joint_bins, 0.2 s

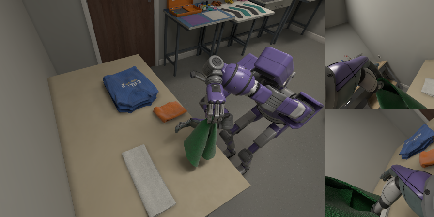R joints 97 1 -53 93 -30 -89 146, 706 30 979, 93 37 -7, 37 -93 0, 96, tips 15 -9 124, 21 102 126, 4 103 125, -12 104 122. L joints 160 -6 -92 40 42 -115 78, 667 103 1143, 25 43 -86, -43 -75 -50, 0, tips 15 -42 122, 21 -57 125, 4 -56 124, -12 -53 122. Torso joints 221. Base. Camera 1061 418 1697, -34 -60 -73, -88 48 2

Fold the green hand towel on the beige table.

128 124 127 127 122 120 128 236 128 132 128 128 124 128 128 124 128 128 125 128 128 128 128 128 128 128 128 0 128 128 128 128 128 128 128 128 128 128 128 128 128 128 128 128
